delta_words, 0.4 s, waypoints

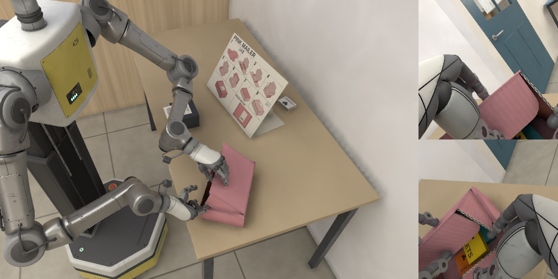R -29 979 594, 49 40 78, 59 50 -63, 32, tips 13 19 134, 15 86 135, 7 47 80, -11 44 71. L 39 940 626, 40 89 -22, -78 45 44, 30, tips 13 -14 134, 17 -73 135, 7 -48 77, -11 -43 68. Base. Camera 1884, 0 75 66, 100 0 0

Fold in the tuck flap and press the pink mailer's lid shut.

R right 1 down 3 near 1 tipaway 0 open 3t500500500i501505500m500499499r500500500 L right 2 down 2 away 1 tipaway 0 close 16t499493499i500505499m500501500r500499499 B500500500
